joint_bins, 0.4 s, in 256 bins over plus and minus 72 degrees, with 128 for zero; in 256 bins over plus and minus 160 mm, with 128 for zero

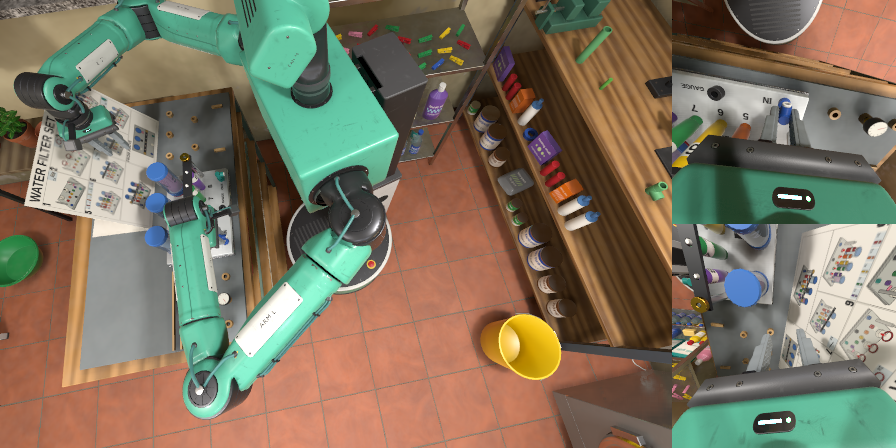R joints 81 53 -68 110 -91 105 144, 548 -279 1127, 0 0 -100, 100 2 0, 37. L joints 81 25 -94 123 -102 87 -96, 407 31 985, 0 0 -100, 25 97 0, 16. Torso joints 714. Base. Camera 190 402 1836, -12 -29 -95, -90 43 -1

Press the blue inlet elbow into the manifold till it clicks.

128 128 128 128 128 128 128 86 126 128 126 127 126 127 128 17 128 128 128 128
